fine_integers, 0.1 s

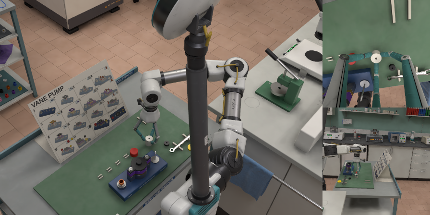R 464 -208 44, 0 0 -100, -66 -75 0, 28, tips 0 -20 199, 17 10 200, -18 11 199. Camera -281 596 1375, 45 -53 -72, -73 -68 5
46381,-20824,4407,-29376,11090,14,2814,0,-2039,19909,1711,1014,19954,-1817,1078,19929

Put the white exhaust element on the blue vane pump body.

46379,-20834,5882,-29374,11089,12,1307,0,-1353,19724,795,459,19654,-894,523,19634
